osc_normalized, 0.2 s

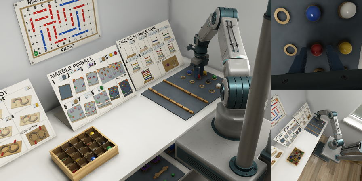R 538 -408 793, 0 1 -100, 0 -100 -1, 38. Base. Camera -375 842 1741, 63 -53 -57, -67 -74 -6

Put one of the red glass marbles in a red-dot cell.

[0.000, 0.001, -0.038, 0.000, 0.000, 0.000, 0.30, 0.000, 0.000, 0.000]
